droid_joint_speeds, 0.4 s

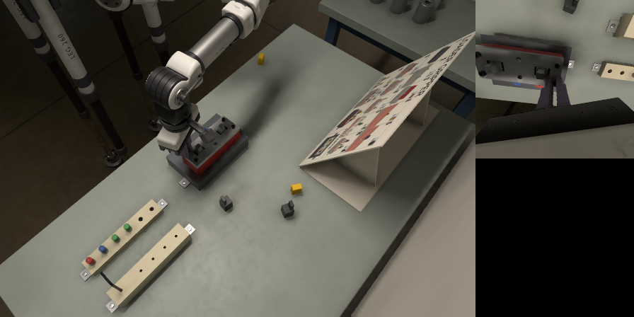R joints -39 95 88 122 85 89 76, 619 -154 101, 0 1 -100, 36 -93 -1, 8. Torso joints 665. Base. Camera 1019 -389 823, -35 36 -87, 74 67 -2

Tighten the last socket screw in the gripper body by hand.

[0.00, -0.06, -0.03, 0.00, 0.03, 0.05, 1.99, 1.00, 0.000, 0.000, 0.000, 0.000]
